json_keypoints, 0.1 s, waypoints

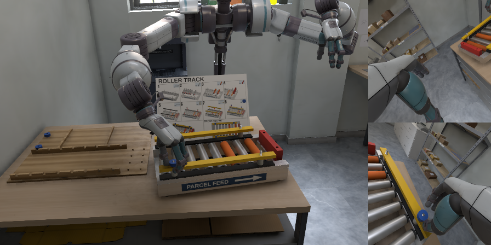R 973 -301 984, 1 5 -100, 74 67 4, 34, tips 20 29 153, 34 84 154, 9 84 154. L 526 378 1179, 0 0 -100, -100 0 0, 119, tips 21 14 152, 30 -130 154, 6 -130 154. Base. Camera 1812 -269 1512, -91 1 -42, 4 100 -5
{"right": {"points": [971.7, -306.9, 1104.1, 953.2, -319.2, 983.1, 993.6, -282.9, 985.5], "thumb": [19.9, 29.3, 153.2], "index": [33.5, 84.1, 154.3], "middle": [8.9, 84.2, 153.9]}, "left": {"points": [526.1, 377.3, 1299.1, 456.4, 377.5, 1179.3, 595.4, 377.6, 1179.0], "thumb": [21.4, 13.7, 151.9], "index": [29.9, -129.6, 153.6], "middle": [5.8, -130.1, 154.5]}, "base": [0.0, 0.0, 0.000]}

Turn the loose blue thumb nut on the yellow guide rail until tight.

{"right": {"points": [945.0, -282.7, 1105.9, 926.8, -295.9, 984.9, 967.6, -259.4, 987.2], "thumb": [22.6, 31.7, 152.9], "index": [33.5, 85.2, 154.5], "middle": [9.0, 84.4, 154.0]}, "left": {"points": [524.0, 378.1, 1299.4, 454.5, 378.0, 1179.4, 593.5, 378.1, 1179.4], "thumb": [21.3, 13.5, 151.9], "index": [30.0, -129.6, 153.6]}, "base": [-0.1, 0.4, 0.000]}
